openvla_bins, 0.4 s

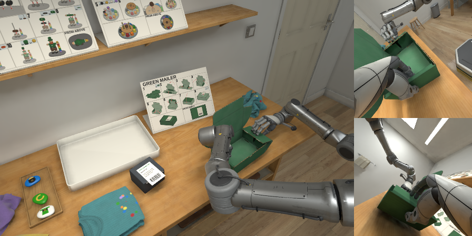R 425 88 1293, -69 72 1, -49 -46 -74, 46, tips 13 18 134, 25 81 135, 7 81 135, -12 81 131. L 220 212 1210, -4 81 59, -80 33 -51, 4, tips 17 -39 133, 24 -59 133, 6 -60 132, -11 -61 130. Base. Camera 1780, -2 -78 -62

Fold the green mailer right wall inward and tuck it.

118 132 123 143 143 108 66 130 150 122 127 115 126 128 121 126 128 125 128 128 128 128 128 128 128 1 128 128 128 128 128 128 128 128 128 128 128 128 128 128 128
